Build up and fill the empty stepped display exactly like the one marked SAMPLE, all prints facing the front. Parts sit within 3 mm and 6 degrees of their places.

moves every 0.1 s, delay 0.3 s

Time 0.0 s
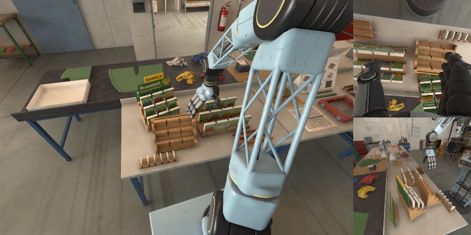C547 R543660417500600500404500472152t500408676i530590678m500590678r470590678e553516329

hold
B495500500
B482500500
B466500500
B453500500
B447500500
B447500500
B454500500
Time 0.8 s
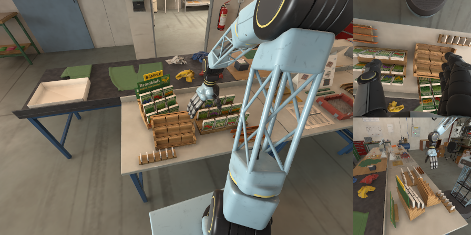C547 R543660417500600500404500472152t500408676i530590678m500590678r470590678e553516329

B468500500
B485500500
hold
hold
hold
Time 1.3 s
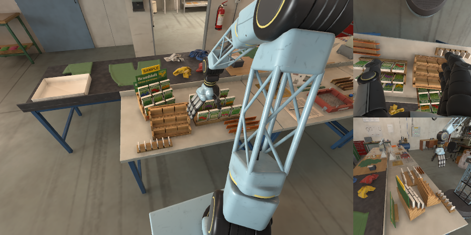C547 R542660417500600501404500472152t500408676i530590678m500590678r470590678e552516329

hold
hold
hold
hold
R504495502500503500500t500501500i500499500m500499500r500499500
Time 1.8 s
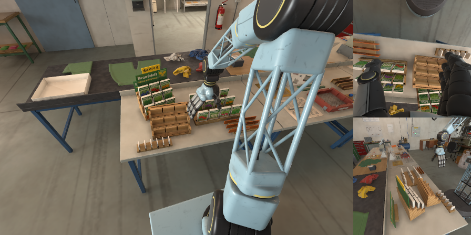C547 R543660417500600500404500472152t500408676i530590678m500590678r470590678e553516329

R511493505500507500500t500505500i500495500m500495500r500495500
R523500509500513501500t500508500i500492500m500492500r500492500
R533513513501517501500t500510500i500490500m500490500r500490500
R541523517501519501500t500510499i500490499m500490499r500490499
R542527518501519501500t500509499i500490499m500490499r500490499
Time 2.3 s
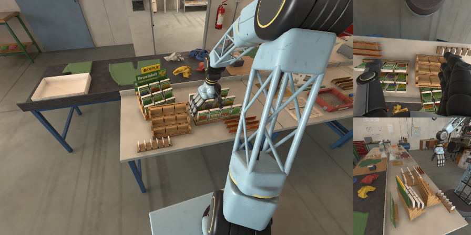C547 R547659419500600501402500482149t500413677i530585679m500585679r470585679e554516329

R542528517501519501500t500507500i500490500m500490500r500490500
R541528517501520501500t500506500i500490500m500490500r500490500
R541529516501520501500t500506500i500489500m500489500r500489500
R540528516501520500500t500507499i500489500m500489500r500489500
R540528517501520500500t500508499i500489500m500489500r500489500
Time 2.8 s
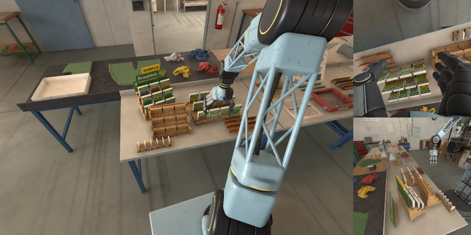C547 R568672427498600502401498516120t500425676i530568678m500568678r470568678e562525341

R540528517501520501500t500509500i500489500m500489500r500489500
R541528517502520501500t500509500i500489500m500489500r500489500
R541528516502520500500t500510500i500489500m500489500r500489500
R540528516501520500500t500510500i500488500m500488500r500488500
R540528517501520501500t500510500i500488500m500488500r500488500
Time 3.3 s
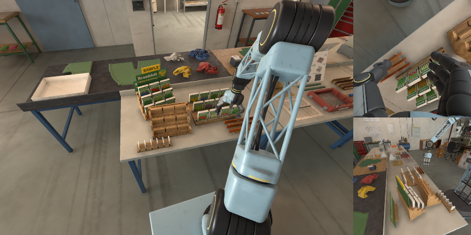C547 R589687436497600503414495550092t500436676i530551678m500551678r470551678e571537353

R541528517501520501500t500510500i500488500m500488500r500488500
R540528517502520500500t500510500i500489500m500489500r500489500
R540528517502520500500t500511500i500489500m500489500r500489500
R540528517502520500500t500512500i500489500m500489500r500489500
R542529517501519501500t500512500i500488500m500488500r500488500
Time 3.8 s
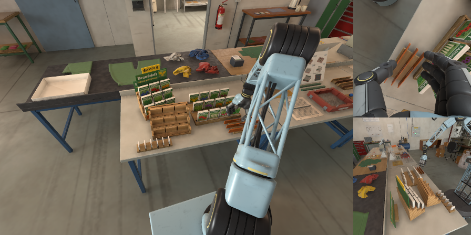C547 R610701444497600505437494577060t500450676i530534678m500534678r470534678e580552364

R541529517501518501500t500512500i500495500m500495500r500495500
R540530517501518500500t500512500i500495500m500495500r500495500
R536529515502517500500t500512500i500497500m500497500r500497500
R523524510502514500500t500512500
R512517505501509500500t500502499i500498499m500498499r500498499
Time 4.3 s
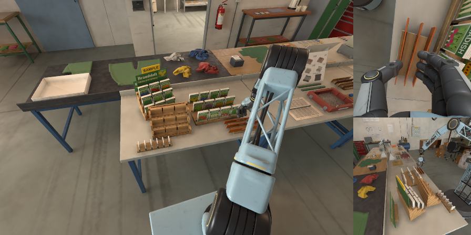C547 R629714452497600507464493593033t500465676i530521678m500521678r470521678e588566371

R503508502501505499500t500505498i500496499m500496499r500496499
Rt500503500i500499500m500499500r500499500
Rt500502500
Rt500506498i500498499m500498499r500498499
Rt500500501i500501500m500501500r500501500
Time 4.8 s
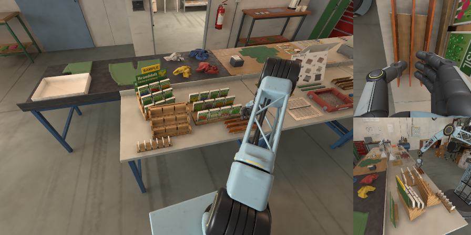C547 R638724456498600509481491598016t500477675i530516677m500516677r470516677e592579376

Rt500500501i500501500m500501500r500501500
R499503500t500502500i500499500m500499500r500499500
R499509500t500507497i500497499m500497499r500497499
R498515500500499501500t500501500i500501501m500501501r500501501
R499516500
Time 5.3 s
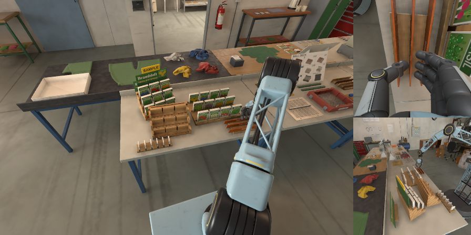C547 R638724456499600509481491598015t500479676i530517677m500517677r470517677e592579376

R499515500
R499515500t500498501
R500511500
R501505500
hold
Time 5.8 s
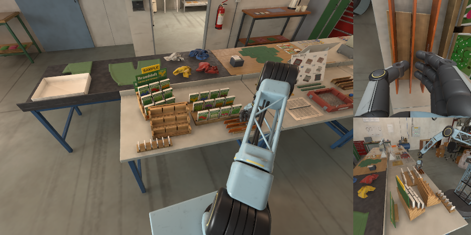C547 R637732456498600509480491598014t500481675i530517678m500517678r470517678e594585378

hold
hold
Rt500503500i500496500m500496500r500496500
Rt500505500i500495500m500495500r500495500
Ri500494500m500494500r500494500
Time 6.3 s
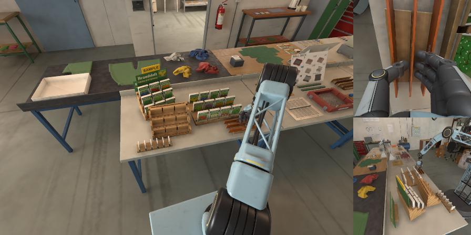C547 R637733456498600509480491598014t500480676i530517678m500517678r470517678e594586378

Rt500505500i500494500m500494500r500494500
Rt500505500i500494500m500494500r500494500
Rt500501500i500498500m500498500r500498500
Rt500505497i500498498m500498498r500498498
Rt500510495i500496497m500496497r500496497
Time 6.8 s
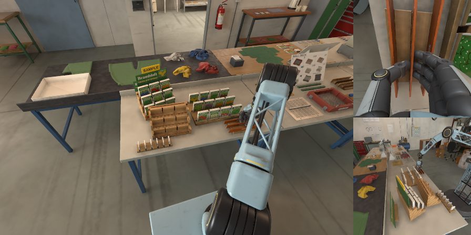C547 R637733456498600509480491598003t500485676i530511679m500511679r470511679e594586378

Rt500513494i500494497m500494497r500494497
hold
Ri500493498
hold
R499492500
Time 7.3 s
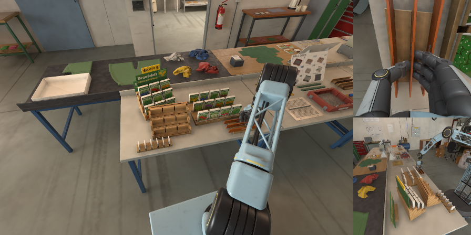C547 R637733456498600509480491598000t500486675i530510678m500510678r470510678e594586378

R498479499
R488469498e485473495
R471467495
R454474493500500499500
R447483491
R443491489
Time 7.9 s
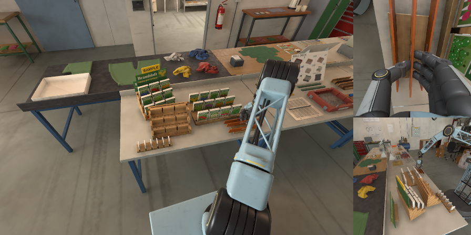C547 R634725456498600509480490598000t500486675i530510678m500510678r470510678e589576376

R442495490
R442496490
R443496490
R443496490
R442496489499500499500
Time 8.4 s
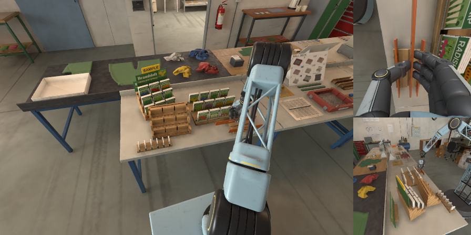C547 R606718451499600510481490598000t500486675i530510678m500510678r470510678e572562375

R442496490500500499500
R442496490
R443496490
R443496490499500500500
R442496490
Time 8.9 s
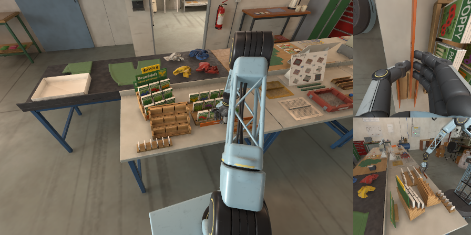C547 R577716446500599510481490598000t500486675i530510678m500510678r470510678e554554373

R443496490e456492494
R443497490e456494493
R442496490500500499500e457494491
R443496490e459495489
R443496490
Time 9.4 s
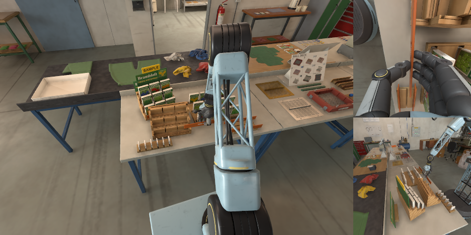C547 R547714441500600509481491598000t500486675i530510678m500510678r470510678e532550370

R443497490
R443497491
R446500490500499499500
R450506491
R462512493
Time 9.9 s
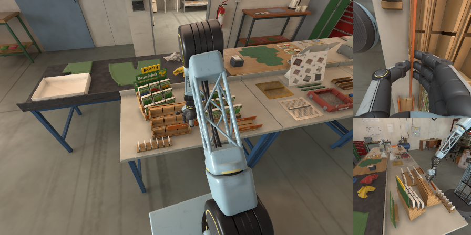C547 R518712436501600510481491598000t500486675i530510678m500510678r470510678e512547364

R479518497
R492516499
hold
hold
hold
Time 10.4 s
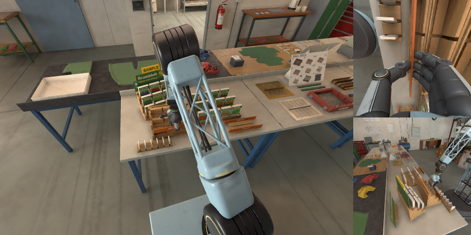C547 R499718433502600509480491598000t500486675i530510678m500510678r470510678e500552364

hold
R500501499501501501500
R499502498501501502500
R500504498
R499507500
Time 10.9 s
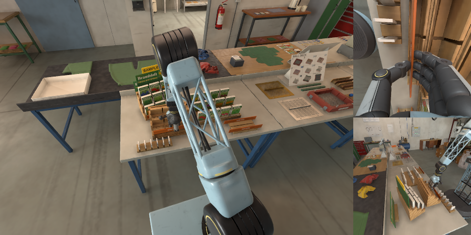C547 R498719433502600510480491598000t500486675i530510678m500510678r470510678e500552364

R498506500
R497503500
R498502499500500501500
R500504499500500503500
R501505500
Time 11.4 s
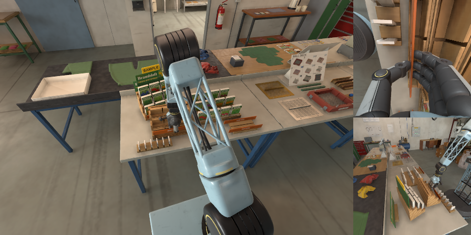C547 R498721432500599510481490598000t500486675i530510678m500510678r470510678e501554365

R502505500499500503500
Ri500493496
hold
hold
hold
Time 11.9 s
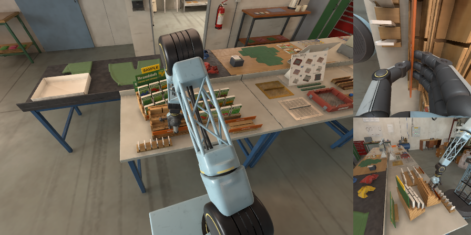C547 R498723432497599510481490598000t500486675i530509678m500510678r470510678e506554368

hold
R500501499504500501500t500509496i500495498m500495498r500495498
R501503498509500502500t500507497m500496499r500496499
R501505497514500503500t500506498i500496499m500497499
R501506497516500503500t500505498i500497499r500497499
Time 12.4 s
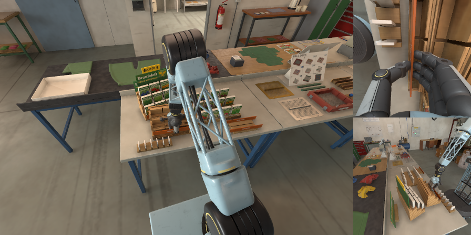C547 R498723432496599510481490598000t500486675i530509677m500510678r470510678e506554368

R501507497518500503500m500497499
R501508497518500504500t500505498m500498499
R501509497518500504500t500504498
R500510498518500504500t500504499r500497499
R499512497518500504500e526526522
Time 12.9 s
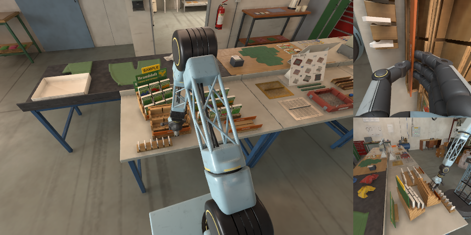C547 R498726432492593535482464592001t500486675i530510678m500510678r470510678e519554371

R500512498517500504500
R501511498514500504500t500504499
R500509499511499503500t500503499
R499507499m500495498
R500504500503500501500r500494497
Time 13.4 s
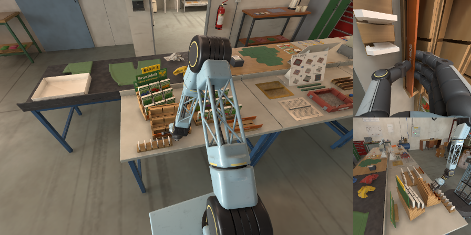C547 R498731431487578561486438577003t500486675i530512679m500512679r470512679e529565380

hold
hold
Rt500502500i500495498m500496498r500495498
Rt500501500i500498499m500499499r500498499
Rt500499500i500501500m500501500r500501500
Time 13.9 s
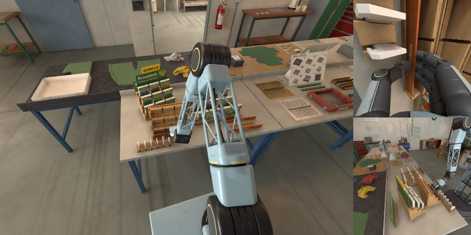C547 R498733431485573566487432572004t500486675i530513679m500513679r470513679e531569383

hold
Rt500499500i500501500r500501500
Rt500498500m500501500
Rt500496500i500503499m500503499r500503499
Rt500494500i500504499m500505499r500504499
Ri500503500m500503500r500503500
Rt500494501
hold
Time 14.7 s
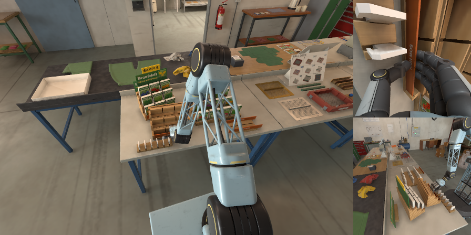C547 R498733431485573567487432572008t500484674i530516679m500516679r470516679e531569383

R500498499t500494502
R500494498
R500485498499500499500t500496502
R501477499497500499500t500501501
R500477499491500498500t500503500i500500499m500500499r500500499
R501483500484500497500
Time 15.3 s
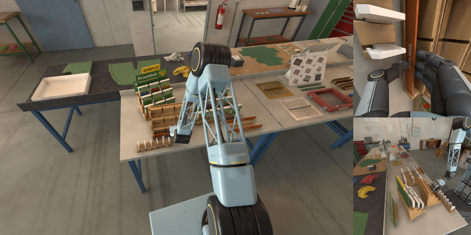C547 R498731430485573567487432572018t500478675i530519679m500519679r470519679e530566381

R500487500480500496500t500501500i500500499m500499499r500500499
R500487499479500496500
R500487499479500496500
R499487499479500496500
R499488500479500496500
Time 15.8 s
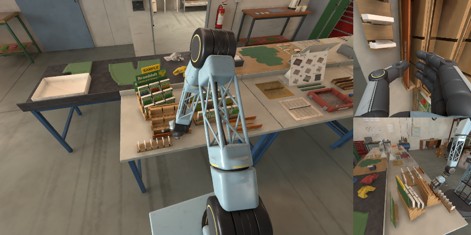C547 R499722429489586549484450585015t500480675i530518678m500518678r470519678e525550370

R499488500480500495500
R500490500484500496500
R501491500488500497500
R510488501
R521485503
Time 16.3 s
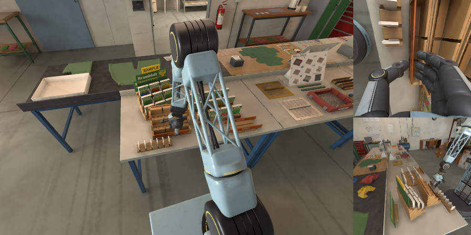C547 R499717428495598517482483597015t500480676i530519678m500518678r470519678e507547362

R536488504
R550495506499500499500
R557502507
R558504507
R558504507e538503511
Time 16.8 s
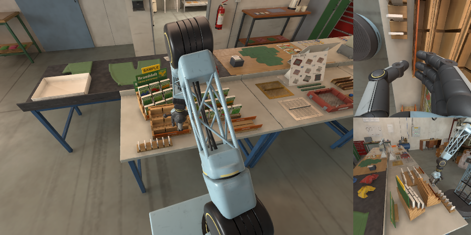C547 R509711429497600509481490598015t500480676i530519678m500518678r470519678e514544362

R559504507e537504510
R558505507e537505509
R558505507e538506508
R558505507e538507507
R558505507e538507506
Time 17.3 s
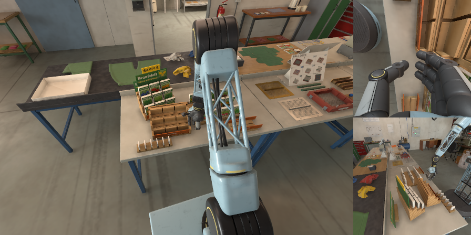C547 R539713433497600508481491598015t500480676i530519678m500518678r470519678e533546367

R558505506e537508505
R558505506
R558504507
R558504507
R558505506501500499500
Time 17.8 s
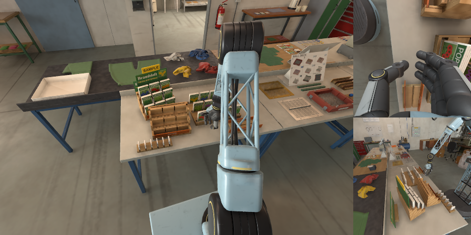C547 R569715436497600508481491598015t500480676i530519678m500518678r470519678e553550370

R558505507
R557505507
R557505507
R556506507
R553507506
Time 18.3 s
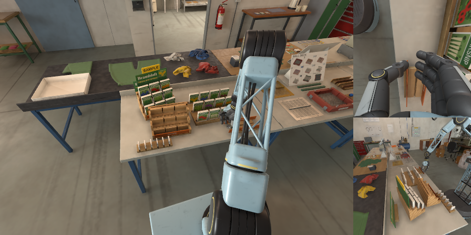C547 R599718439498600509481491598015t500480676i530519678m500518678r470519678e571557372

R541510505
R527511503
R512508501
R504503501
hold
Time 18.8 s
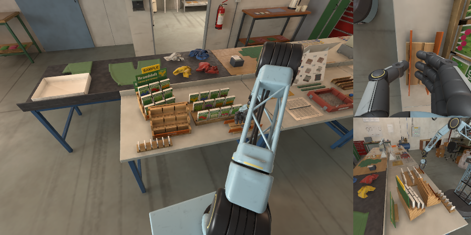C547 R624722442498600509481491598015t500480676i530519678m500518678r470519678e586567372

hold
R500507499
R501514499e499510506
R500518500e500513507
R500516501
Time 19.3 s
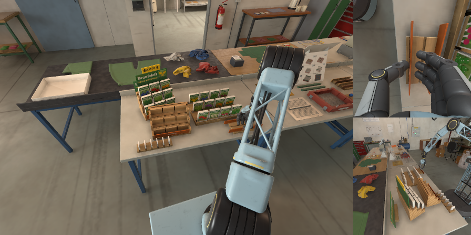C547 R626723443498600509481491598015t500480676i530519678m500518678r470519678e587568373

R500515500
R500514500
R500509501
R500503500
hold
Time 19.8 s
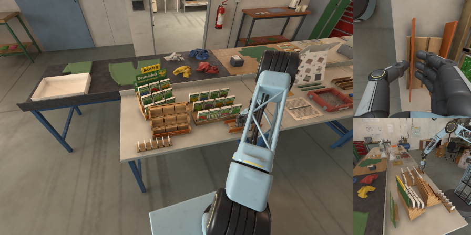C547 R627731443498600509481491598015t500480676i530519678m500518678r470519678e587573375

hold
Rt500501500i500499500m500499500r500498500
Rt500504500i500495500m500496500r500495500
Rm500496500
Rt500504500i500495500m500495500r500495500
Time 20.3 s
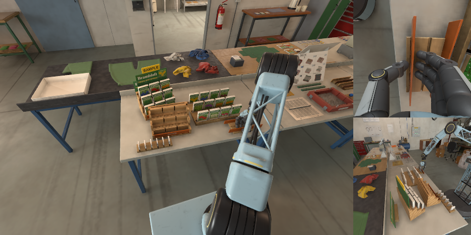C547 R626733443498600509481491598015t500480676i530519678m500518678r470519678e588574376

Rt500504500i500495500m500495500r500495500
Rt500504500i500495500m500495500r500495500
Rt500504500i500495500m500495500r500495500
Rt500501500i500499500m500499500r500499500
Rt500505498i500498499m500498499r500497499
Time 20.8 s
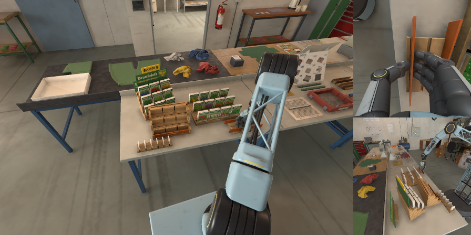C547 R626733443498600509481491598004t500485676i530512678m500512678r470512678e588574376

Rt500510495i500496497m500496497r500495497
Rt500513494i500494497m500494497r500493497
hold
R499497500t500512495i500494498m500494498r500493497
R498486500
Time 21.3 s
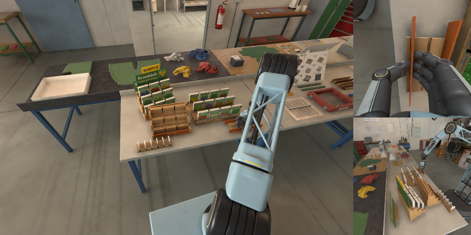C547 R626733443498600509481491598001t500486675i530510678m500510678r470510678e588574376

R494473500
R481465500
R464466499
R451475500500500499500
R445484500
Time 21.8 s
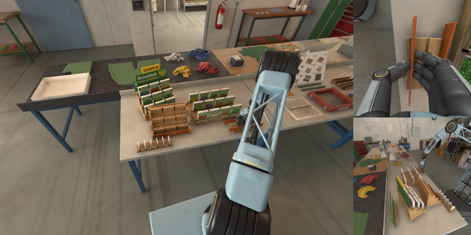C547 R625726443498600509481490598000t500487675i530510678m500510678r470510678e584567373

R442490499
R442491499
R442492499
R442492500
R443492499499500499500
